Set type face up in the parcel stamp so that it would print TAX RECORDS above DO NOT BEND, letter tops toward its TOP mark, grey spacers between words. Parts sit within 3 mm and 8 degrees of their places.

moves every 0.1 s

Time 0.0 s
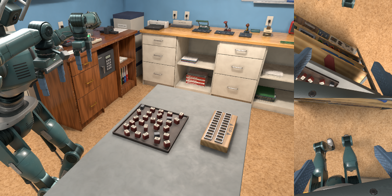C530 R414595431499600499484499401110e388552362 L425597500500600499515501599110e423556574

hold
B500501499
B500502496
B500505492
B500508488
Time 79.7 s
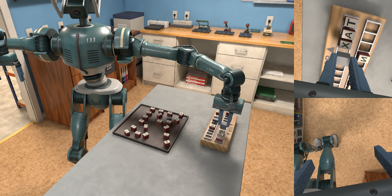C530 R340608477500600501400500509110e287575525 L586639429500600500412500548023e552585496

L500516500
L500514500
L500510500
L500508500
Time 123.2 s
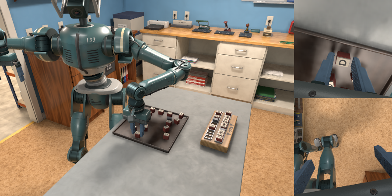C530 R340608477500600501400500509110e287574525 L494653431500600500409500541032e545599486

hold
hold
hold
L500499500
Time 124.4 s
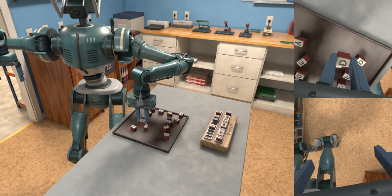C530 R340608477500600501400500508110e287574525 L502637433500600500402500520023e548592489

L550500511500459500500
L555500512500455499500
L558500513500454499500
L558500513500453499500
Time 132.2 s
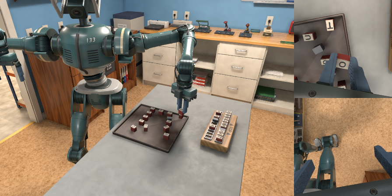C530 R340608477500600501400500509110e287575525 L546636452500600500566500425023e555565525

L533501466500487500500
L538501462499486499500
L539501461499485499500
L538501461500485499500
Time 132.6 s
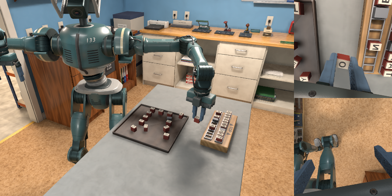C530 R340608477500600501400500509110e287575525 L562636436499600500581501441023e556576513

L532503466500487499500
L526505473500489499500
L517504483499493499500
L509503491499497499500
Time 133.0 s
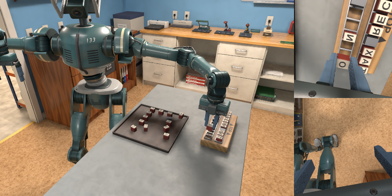C530 R340608477500600501400500509110e287575525 L572638426499600500588501452023e553587499

hold
L501500499
hold
hold
L500507500500499500500
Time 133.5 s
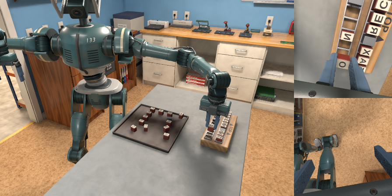C530 R340608477500600501400500509110e287575525 L572638426500600500588500452023e553587498

L500513501
L500516501
L500513501
L500510500
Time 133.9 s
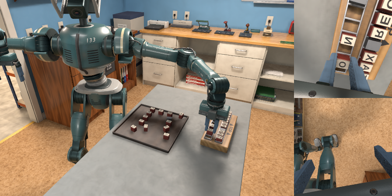C530 R340608477500600501400500509110e287575525 L572644426500600500588500453023e553588499

L500507500
L500504500
hold
hold
L500502500500500500510
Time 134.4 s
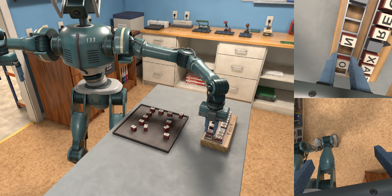C530 R340608477500600501400500509110e287575525 L572645426500600500588500453023e552589499

L500502500500500500509
L500501500
hold
L500496500
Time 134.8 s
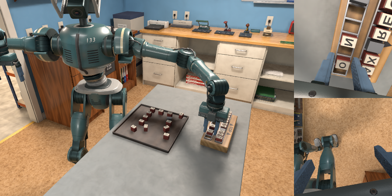C530 R340608477500600501400500509110e287575525 L572646426500600500588500453032e552589499

L500490500
L500485500500501500500
L499483501500504500500
L495486503500511500500
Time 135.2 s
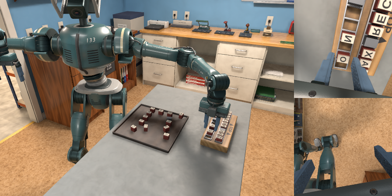C530 R340608477500600501400500509110e287575525 L572640426500600500586500449032e553588499

L490493506501522500500
L485498510501534500500
L480500513500544501500
L478500515500548501500
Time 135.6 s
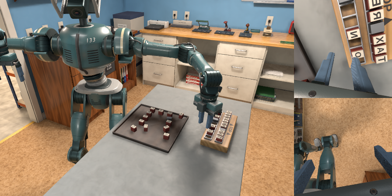C530 R340608477500600501400500509110e287575525 L565639431500600500549500413032e554584504

L477500515500550501500
L477500515500551501500
L477500515501551501500
L477500515501550501500
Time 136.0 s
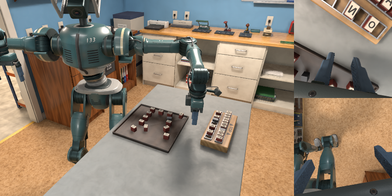C530 R340608477500600501400500509110e287575525 L555639437500600500475500403032e556578511

L477500514500551501500
L478499515500550501500e501490511
L478500515501550501500e501494511
L478500514500550501500
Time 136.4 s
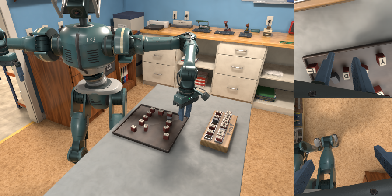C530 R340608477500600501400500509110e287574525 L545639443500600500417500445032e556573516

L477500515500552501500
L477500515501551501500
L478501514501550501500
L479507513500546501500
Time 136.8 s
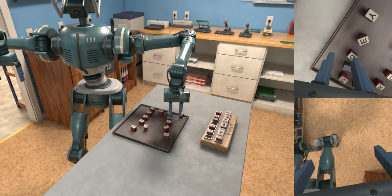C530 R340608477500600501400500508110e287574525 L535639449500600500401500516032e556570520

L482514512500540501500
L487516509500529501500
L493513505500517500500
L497508502500507500500
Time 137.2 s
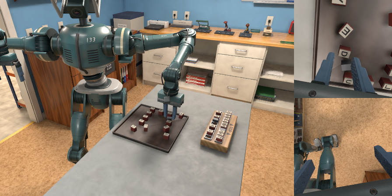C530 R340608477500600501400500509110e287574525 L531645453500600500414501550032e556569520

hold
hold
hold
L500504500500501500500
L499509500
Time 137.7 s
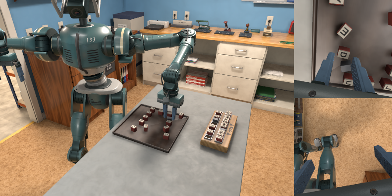C530 R340608477500600501400500509110e287574525 L530646453500600500414500551032e556570520

L499514500500501500500
L500515499
L500512500
L500508500
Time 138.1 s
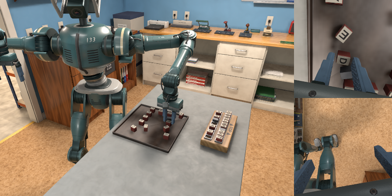C530 R340608477500600501400500509110e287574526 L530652452500600500415500552032e556571518

L500504500
L500502500500500500484
hold
hold
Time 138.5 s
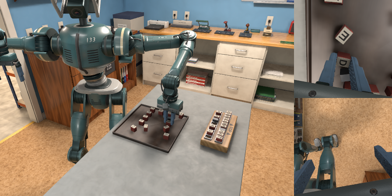C530 R340608477500600501400500509110e287574526 L530653452500600500415500552023e556572518

hold
L500499500
L500493500500500500492
L500484500
L500471500
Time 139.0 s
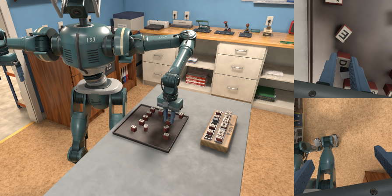C530 R340608477500600501400500509110e287574525 L530650452500600500415500552023e556571519

L501462499
L504467495
L510479491
L522491482501499500500
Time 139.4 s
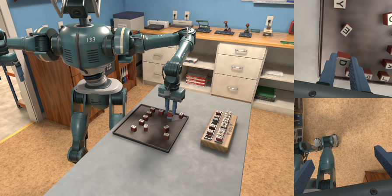C530 R340608477500600501400500509110e287574526 L532637451500600500415500552023e556569521

L533498473
L541501465500498500500
L546501461
L548501460500498499500
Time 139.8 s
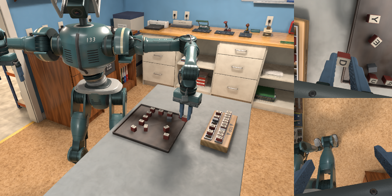C530 R340608477500600501400500508110e287574526 L549636437499600500413499550023e556577511

L547501461500498499500
L541503465500498499500
L533505472
L521505482
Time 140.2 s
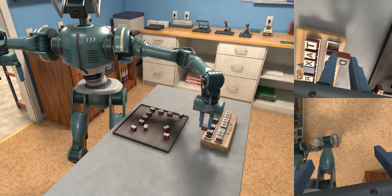C530 R340608477500600501400500509110e287574526 L566637423499600501412499548023e551589496

L511503491
hold
hold
hold
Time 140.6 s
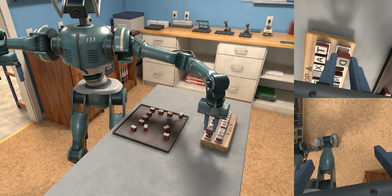C530 R340608477500600501400500509110e287574526 L569638421500600500412500548023e550590493

L501507500500499500500
L500514500
L500516500
L500513500
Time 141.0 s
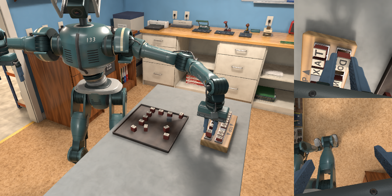C530 R340608477500600501400500509110e287574525 L569642420500600500412500547023e550591493

L500510500
L499508500
hold
L500501500
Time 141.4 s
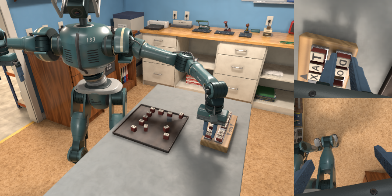C530 R340608477500600501400500509110e287574525 L569645420500600500412500547023e550592493

hold
hold
L500501500500500500510
L500501500500500500509
hold
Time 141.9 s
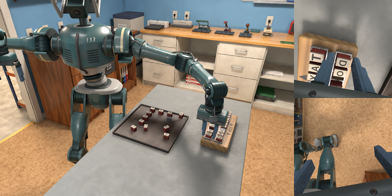C530 R340608477500600501400500509110e287574526 L569646420500600500412500547032e550592493

hold
L500497500
L500491500
L499486501
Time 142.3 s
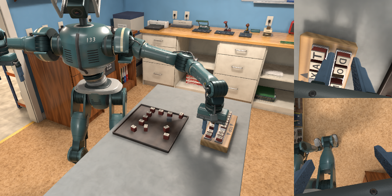C530 R340608477500600501400500509110e287574525 L569643421500600500412500547032e550591493

L497483503
L492486509500498500500
L484492518500495500500
L474498529500493500500
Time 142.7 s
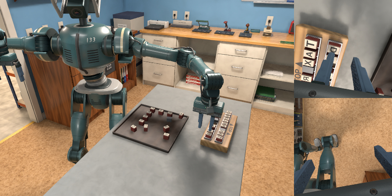C530 R340608477500600501400500509110e287574525 L564639426500600500410500543032e553588498

L467500537500492500500
L462500542500491500500
L460500543500491501500e504464537
L460500544500491501500e500468534
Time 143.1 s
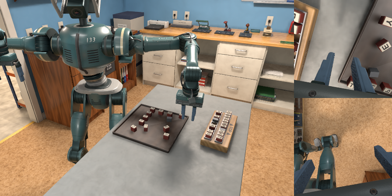C530 R340608477500600501400500509110e287574525 L548639443501600500405501531032e556573515

L461501544500490501500e498473533
L464506540500491501500e496477525
L469514533500493501500
L477517525501495501500
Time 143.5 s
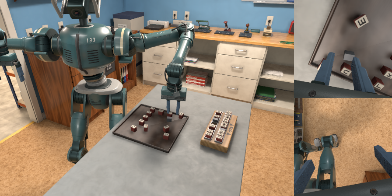C530 R340608477500600501400500509110e287575525 L533643459500600500402500520032e554563526

L487513515501497501500
L495507506500498500500
L498503502500499500500
hold
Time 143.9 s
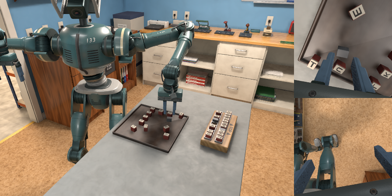C530 R340608477500600501400500509110e287575525 L531645461500600500402500518032e554562527

hold
hold
L501505500
L501510500500499500500
L500514500
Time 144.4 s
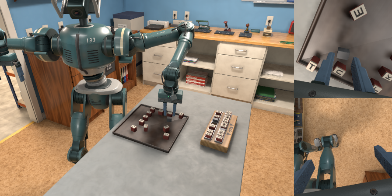C530 R340608477500600501400500509110e287575525 L531648461500600500401500517032e554563526

L500515500
L500513500
L500508500
L500504500
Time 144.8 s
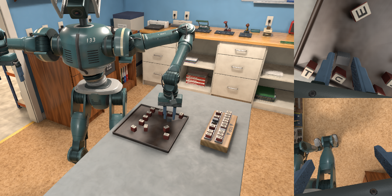C530 R340608477500600501400500509110e287575525 L531653461500600500401500517032e555564524

L500502500500500500484
hold
hold
hold
L500499500
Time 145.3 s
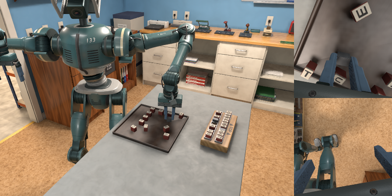C530 R340608477500600501400500509110e287575525 L531653461500600500401500517023e555565524

L500493500500500500492
L500484500
L500471500
L501462499
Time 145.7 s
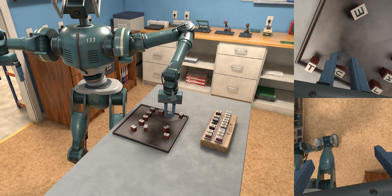C530 R340608477500600501400500509110e287575525 L531646461500600500401500517023e554562526

L505467496500501500500
L512479491500503500500
L524491481500505500500
L536498472500508500500
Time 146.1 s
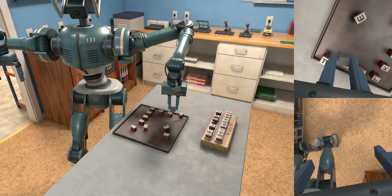C530 R340608477500600501400500509110e287575525 L537636457500600500402500521023e554561528

L546501465501510500500
L551501462500511500500
L552501461500512500500
L551501461500512499500
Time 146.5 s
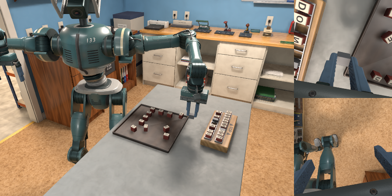C530 R340608477500600501400500508110e287575525 L558636442499600500407499536023e556572516

L545503465500510499500
L537505472499508499500
L523505483499505499500
L512503491
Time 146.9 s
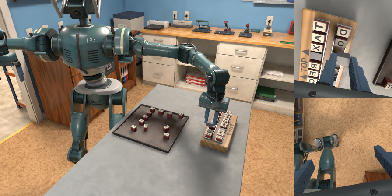C530 R340608477500600501400500509110e287575525 L573638431499600500412499547023e554585503

L505501496500501499500
hold
hold
hold
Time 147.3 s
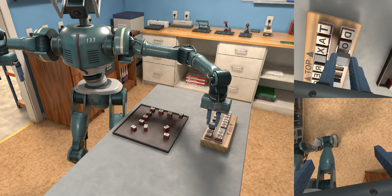C530 R340608477500600501400500509110e287575525 L574638430500600500412500548023e554586502

L501507500
L501514501
L501516501
L500513500
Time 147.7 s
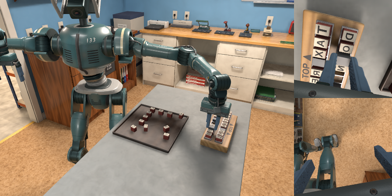C530 R340608477500600501400500509110e287575525 L575643430500600500412500548023e554587502

L500510500
L500507500
L500504500
hold
hold
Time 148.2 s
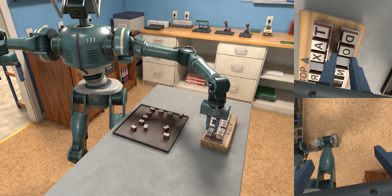C530 R340608477500600501400500509110e287575525 L574645430500600500412500548023e554587502

hold
L500501500500500500510
L500501500500500500509
hold
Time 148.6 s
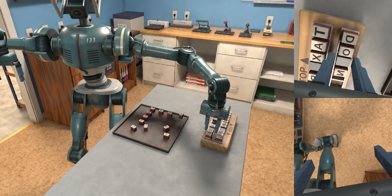C530 R340608477500600501400500509110e287575525 L574646430500600500412500548032e554587502

hold
L500499500
L500494500
L500488500
L497483500500502500500
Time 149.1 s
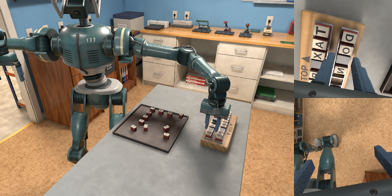C530 R340608477500600501400500509110e287575525 L574643430500600500412500548032e554587502

L492483501500504500500
L480489504500509500500
L466497507500516500500
L453500509500522500500
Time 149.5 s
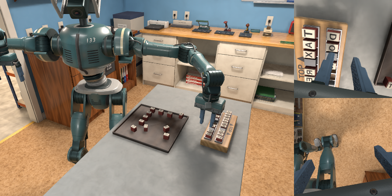C530 R340608477500600501400500509110e287575525 L566639431501600500419501559032e555583506

L443500511500526501500
L439500512501528501500
L438500512501528501500
L439500511500528501500
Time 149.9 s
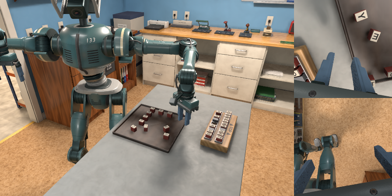C530 R340608477500600501400500509110e287575525 L541639436501600500449500586032e555580509

L439500511500528501500
L438501512500529501500
L441503511500527501500e496514482
L449510510500523501500
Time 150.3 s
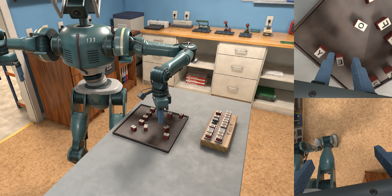C530 R340608477500600501400500509110e287575525 L515640441501600500488500599032e554584505

L459516508500519501500
L474516506501512501500
L486511502501506501500
L495505501500502500500
